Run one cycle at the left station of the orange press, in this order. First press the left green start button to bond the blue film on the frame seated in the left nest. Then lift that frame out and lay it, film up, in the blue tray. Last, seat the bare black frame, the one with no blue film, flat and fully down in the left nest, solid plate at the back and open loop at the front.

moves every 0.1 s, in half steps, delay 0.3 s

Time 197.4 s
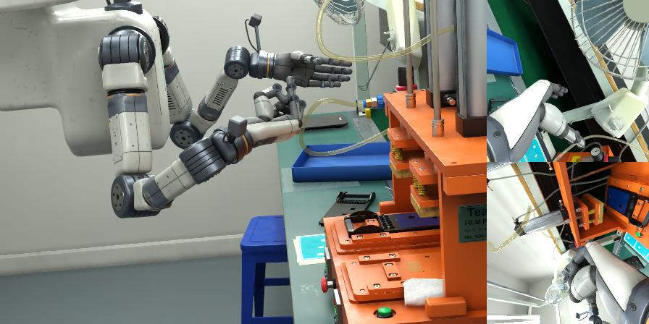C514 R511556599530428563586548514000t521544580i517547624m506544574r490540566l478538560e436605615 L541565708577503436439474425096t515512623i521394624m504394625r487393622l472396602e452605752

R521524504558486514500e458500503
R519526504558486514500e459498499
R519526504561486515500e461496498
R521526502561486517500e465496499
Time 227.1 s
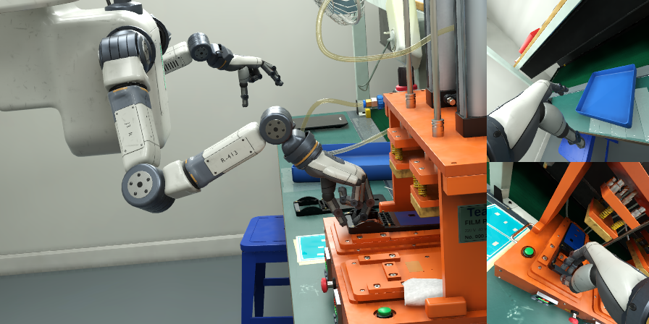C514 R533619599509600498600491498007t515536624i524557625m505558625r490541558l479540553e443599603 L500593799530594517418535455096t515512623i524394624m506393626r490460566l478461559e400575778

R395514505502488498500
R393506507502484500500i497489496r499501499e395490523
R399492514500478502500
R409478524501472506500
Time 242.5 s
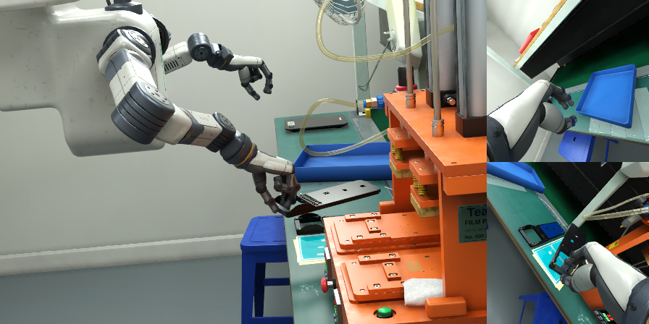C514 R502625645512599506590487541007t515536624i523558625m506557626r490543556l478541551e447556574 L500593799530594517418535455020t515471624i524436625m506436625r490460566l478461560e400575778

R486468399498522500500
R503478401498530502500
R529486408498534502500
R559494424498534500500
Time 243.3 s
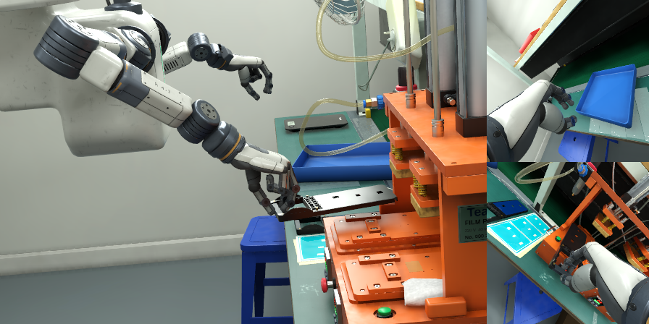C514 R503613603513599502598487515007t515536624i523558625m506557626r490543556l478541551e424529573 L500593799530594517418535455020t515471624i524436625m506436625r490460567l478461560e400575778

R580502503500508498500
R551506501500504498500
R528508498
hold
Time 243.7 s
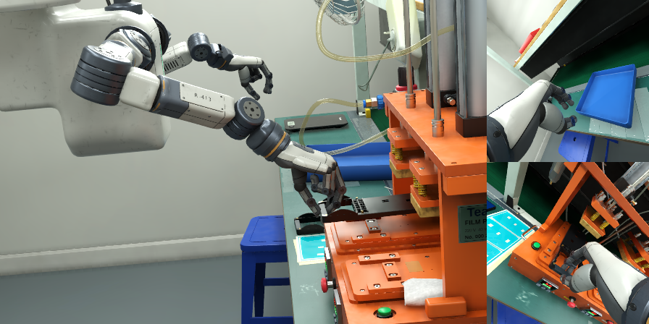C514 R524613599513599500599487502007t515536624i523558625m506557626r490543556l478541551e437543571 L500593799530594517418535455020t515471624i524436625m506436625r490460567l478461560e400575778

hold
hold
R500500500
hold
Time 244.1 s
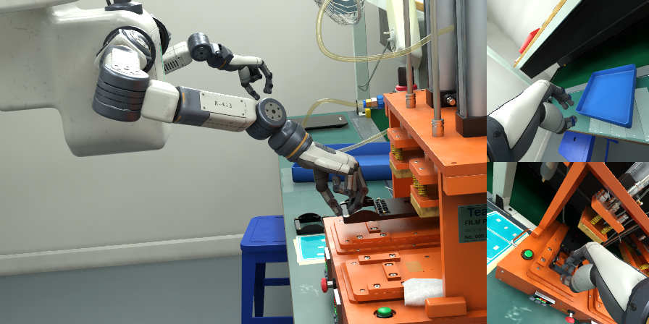C514 R531615599513599500599487500007t515536624i523558625m506557626r490543556l478541551e442548572 L500593799530594517418535454020t515471624i524436625m506436625r490460567l478461560e400575778

hold
hold
L512512479500504502500e518522496
Rt501520492m499489494 L527526453499506504500e530534497
L537536435497508505500
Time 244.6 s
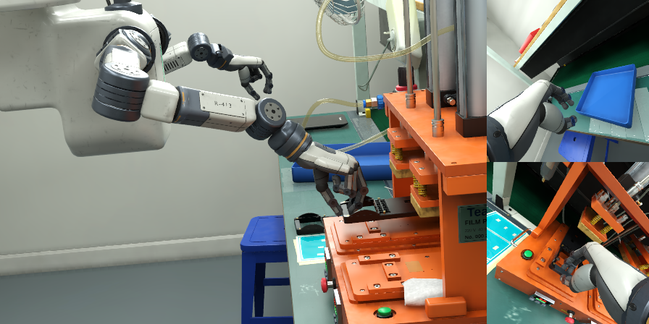C514 R531614599513599499599487500007t515536624i523558625m506557626r490543556l478541551e442548572 L500593799530594517418535455020t515471624i524436625m506436625r490460567l478461560e400575778

L541542424497512507500
L541546415499512506500
L538546412499512504500
L531546409497514503500
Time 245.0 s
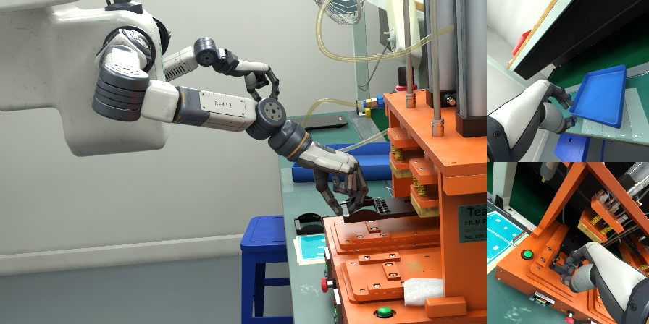C514 R531614599514599499599486500006t515536624i523558625m506557625r490543556l478541551e442548572 L505598791529595515415532457020t515471624i524436625m506436625r490460567l478461560e405580778

L524544407495514503500
L518544404495514503500
L513542403497514503500
L509542402497514503500
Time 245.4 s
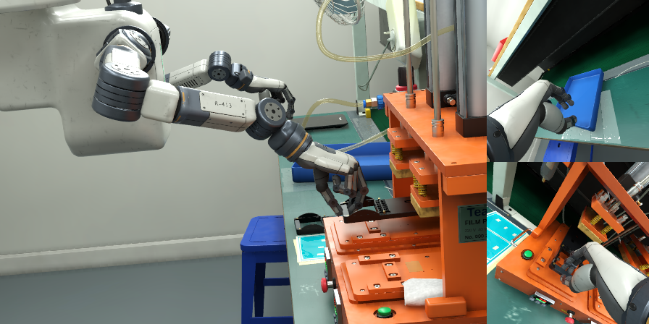C514 R531614599513599499599487500006t515536624i523558625m506557625r490543556l478541551e442548572 L513608772526596511411529465020t515471624i524436625m506436625r490460567l478461560e415585779

L505540403495514503500e527536463
L501540402495514505500e524536460
L500540406497512505500e520536453
L499542404497512505500
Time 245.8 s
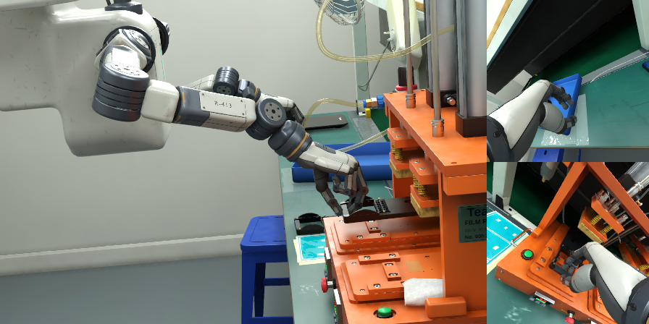C514 R531614599513599499599487500006t515536624i523558625m506557625r490543556l478541551e442548572 L516617751525597506407526473020t515471624i524436625m506436625r490460567l478461560e422593773

L497542404497512505500
L495544403497514507500
L493544405499514506500
L493544405500512508500
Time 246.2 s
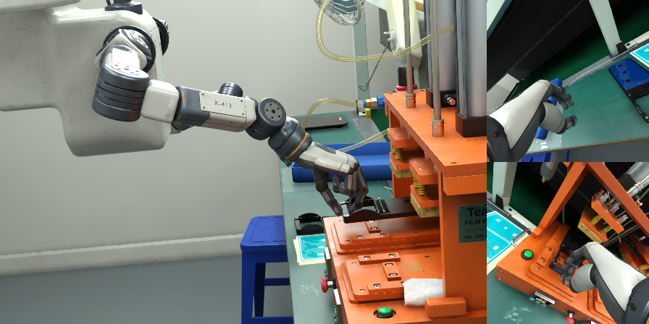C514 R531614599513599499599487500006t515536624i523558625m506557625r490543556l478541551e442548572 L516626730522597502404522482020t515471624i524436625m506436625r490460567l478461560e427601763

L492544406502512508500
L491542412501512506500e524512458
L492536426501510506500e532506479
L494526446501508504500e530502485
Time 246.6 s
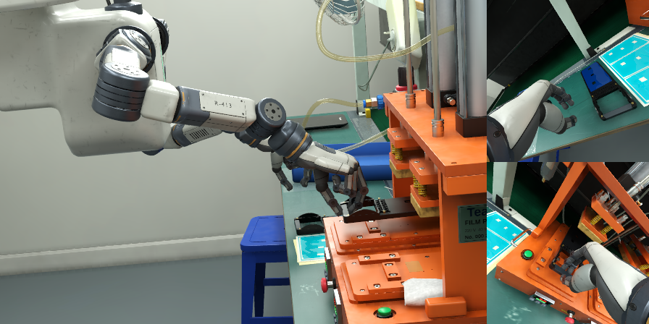C514 R531614599514599499599486500006t515536624i523558625m506557625r490543556l478541551e442548572 L515635709517599500402517491020t515471624i524436625m506436625r490460567l478461560e430607749

L496516464500506502500e523500493
L499508484500502502500e514500499
L499504496
hold
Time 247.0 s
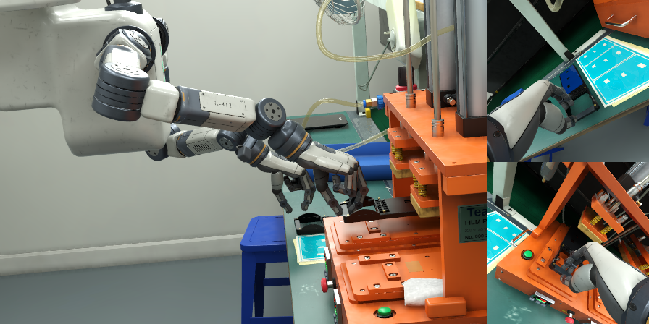C514 R531614599514599499599486500006t515536624i523558625m506557625r490543556l478541551e442548572 L513643693513599500401513498020t515471624i524436625m506436625r490460567l478461560e436609742

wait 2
L500502502
L500506502499500504500
L500510502500500508500
L502510500500500508500e517500502
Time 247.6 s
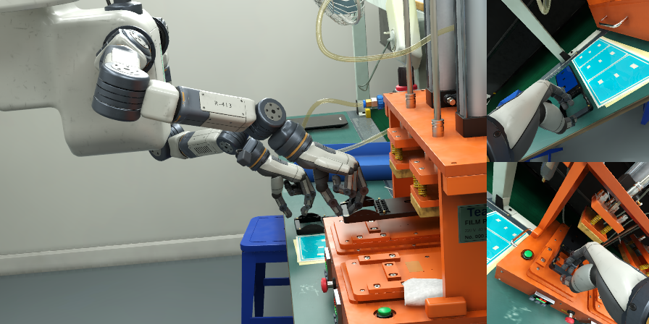C514 R531614599513599500599487500006t515536624i523558625m506557625r490543556l478541551e442548572 L513644690512599500401512499020t515471624i524436625m506436625r490460567l478461560e438609742

L500510502501498506500e520498508
L500512502502498508500e521498510
L500510502499500506500e513498505
Rt500520492 L500510500e505498503
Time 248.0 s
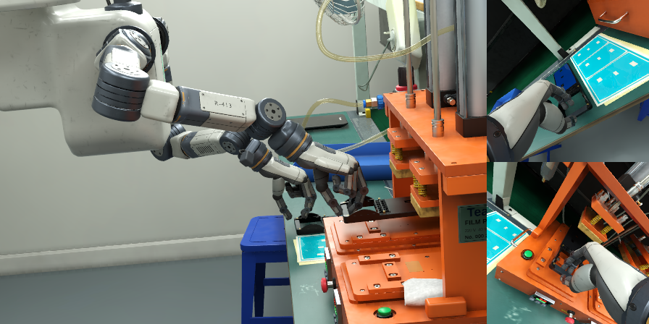C514 R531615599513599500599487500006t515536624i523558625m506557625r490543556l478541551e442548572 L513646691508600500400508499020t515471624i524436625m506436625r490460567l478461560e440609742

L500512500
L500512500
L500512500
L500510500
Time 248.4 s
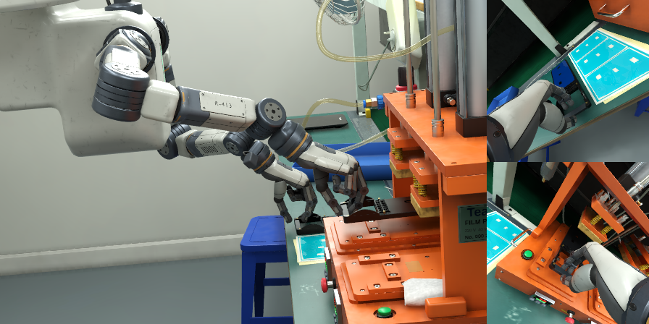C514 R531614599514599500599486500006t515536624i523558625m506557625r490543556l478541551e442548572 L513648691504600500400504499020t515471624i524436625m506436625r490460567l478461560e442608744

L500510500
L500512500
L500512500
L500500500
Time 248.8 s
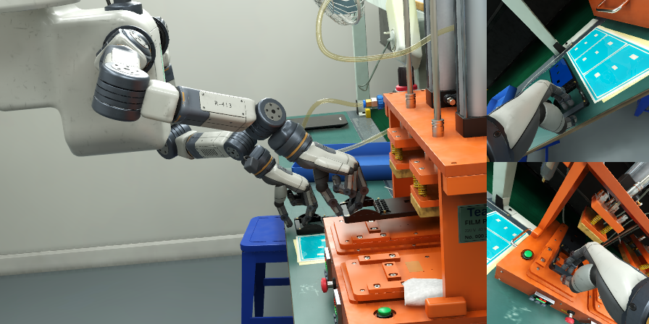C514 R531614599514599499599486500006t514536624i523558625m506557625r490543556l478541551e442548572 L513651691504600500400504499020t515471624i524436625m506436625r490460567l478461560e442608744

hold
hold
hold
hold
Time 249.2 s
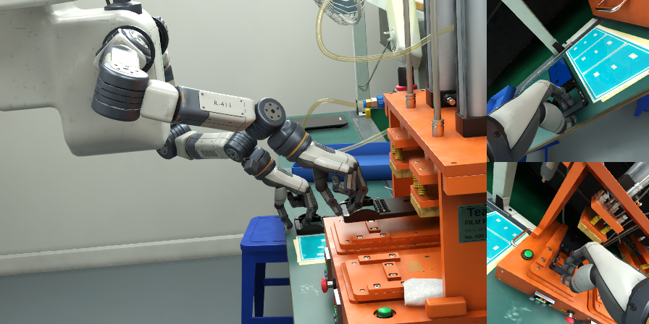C514 R531614599514599499599486500006t514536624i523558625m506557625r490543556l478541551e442548572 L513651691504600500400504499020t515470624i524436625m506436625r490460567l478461560e442608743

hold
Lt500495500i500505500m500504500
L498500502
Lt500495500i500506500m500504500
L500500500t500495500i500506500m500504500
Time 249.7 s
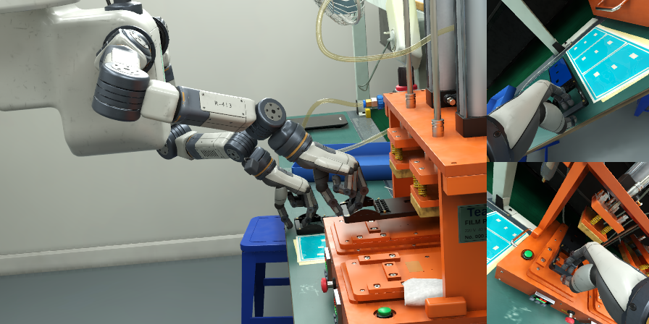C514 R531614599513599500599487500006t514536624i523558625m506557625r490543556l478541551e442548572 L513651691504600500400504499020t515471624i524436625m506436625r490460567l478461560e442608743

Lt500495500i500506500m500504500
Lt500500499i500500499m500505500
Lt501494498i499504498m500502499r500500499
Lt502485495i498508497m500504497r500500497l501500498
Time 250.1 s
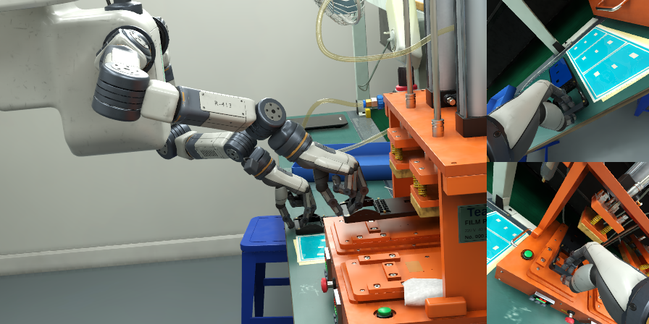C514 R531614599514599500599486500006t514536624i523558625m506557625r490543556l478541551e442548572 L513651691504600500400504499010t515466625i524442626m506441625r490460567l478461560e442608744

Rt502519493i499490496m500488494 Lt502477492i498511497m499507496
Lt502477491i498512496m499509496r500500497l501500497
Lr500500497
Li497512495r500500497l501500497
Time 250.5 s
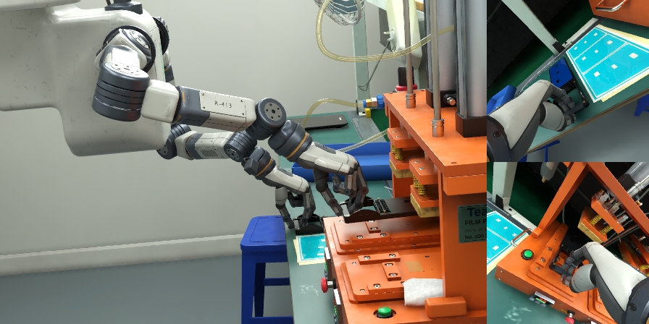C514 R531614599514599500599486500006t514536624i523558625m506557625r490543556l478541551e442548572 L513651691504600500400504499008t515466624i524443625m506443625r490460566l479461559e442608743

Lr500500497
Lr500500497l500500498
Ll500500498
L500496500r500499497l500499498
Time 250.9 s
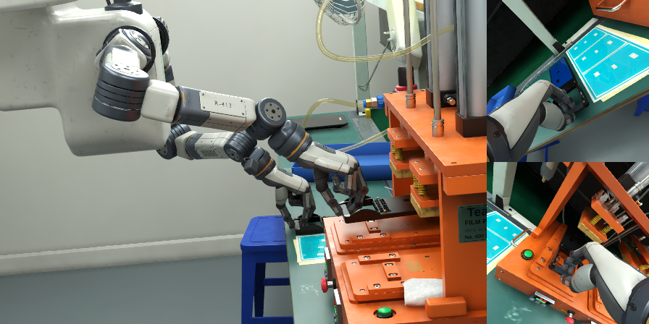C514 R531614599514599500599486500006t515536624i524557625m507557625r490543556l478541551e442548572 L513651691504600500400504499007t515464624i525443626m506443625r490460562l479461556e442608743

L500484500501500494500
L498470502502500489500
L499460513500500490500t503479492m500509495r500499499l500499499
L505456532500500490500
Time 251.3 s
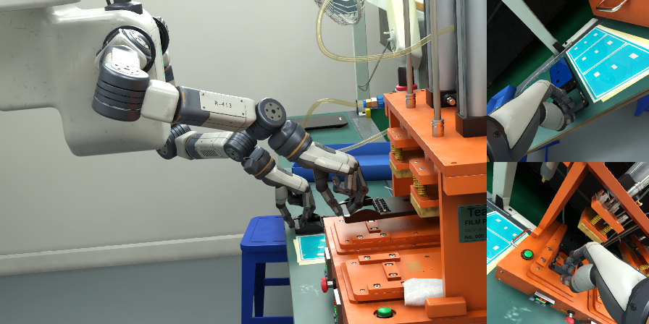C514 R531614599513599500599487500006t515536624i524557625m507557625r490543556l478541551e442548572 L513651691504600500400504499007t515464624i524443626m506443625r490460558l479460553e442608743

L514470563501498494500
L521484587500496500500m499511494r499499499l500499499
L526490601e503472577
L528490600500498500500e503466577
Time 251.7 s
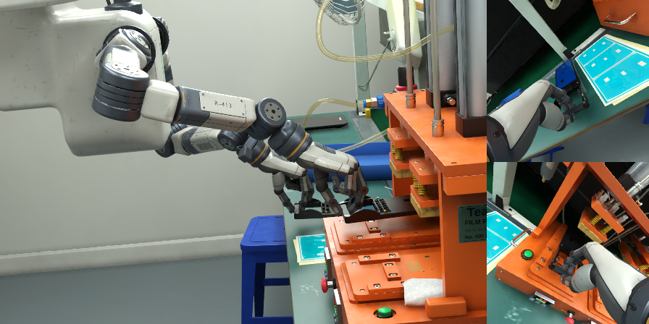C514 R531614599514599500599486500006t515536624i524557625m507557625r490543556l478541551e442548572 L514642696512599500401512499007t514464624i524443626m507441625r490459557l478459552e440608747

L531486604500496500500e502462573
L528486600500496500500e501460567
L530486600500496500500e500456564
L531486602502496500500e501454559
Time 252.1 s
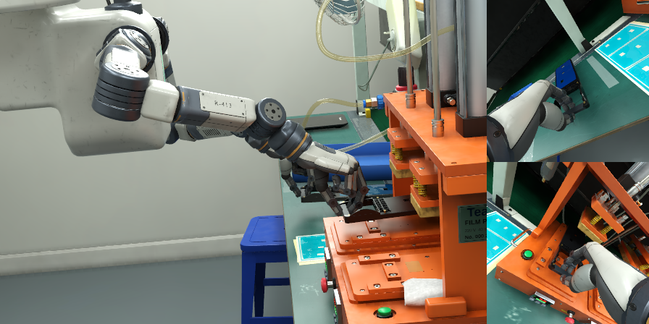C514 R531614599514599500599486500006t515536624i524557625m507557625r490543556l478541551e442548572 L519640717512599501401512496006t514464624i524443626m507442625r490458556l478458551e440602762

L531486602502496498500e500452555
L529488602500494498500
L526490601500494500500
Rt502520493i498491497m498487493 L525492603500496500500t505479493m498511495r500499499
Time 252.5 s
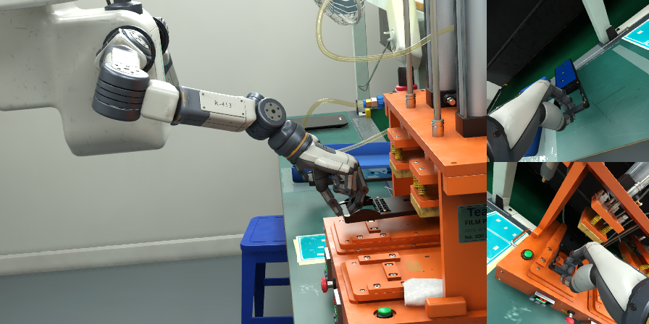C514 R531615599513599500599487500006t515536624i524557625m507557625r490543556l478541551e442548572 L526637739512599501401512494006t514464624i524443626m507442625r490458556l478458551e440593776

L523494604500496500500
L520496602500494500500
L516498603502492500500
L513498604502492500500
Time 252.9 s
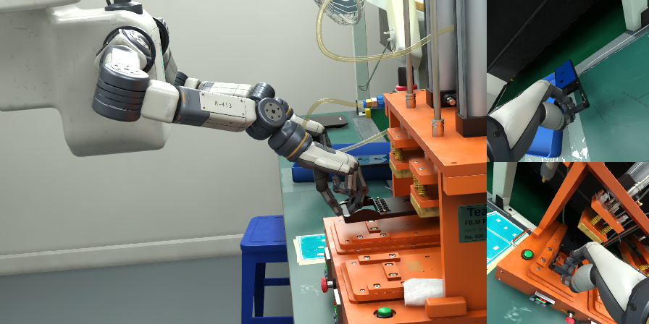C514 R531614599514599500599486500007t515536624i524558625m507557625r490543556l478541551e442548572 L532635761512599501401512490007t514464624i524443626m506442625r490457556l478458551e440582786

L508498594500494500500
L505498581500494500500
Ri499490496m499488494 L503500559
L502500538502496498500
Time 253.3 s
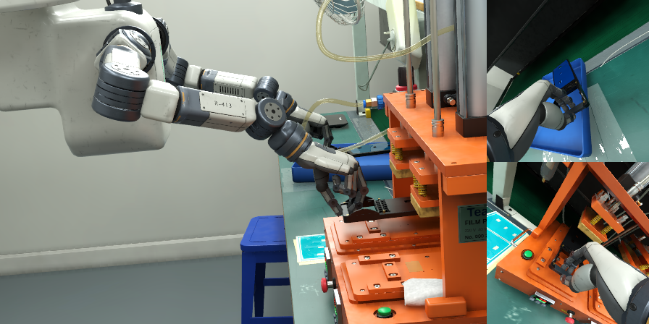C514 R531614599514599500599486500007t515536624i523558625m506557625r490543556l478541551e442548572 L535634784512599502402512485007t515464625i524443626m506442625r490457556l478458551e441573792

L502500518
hold
hold
hold
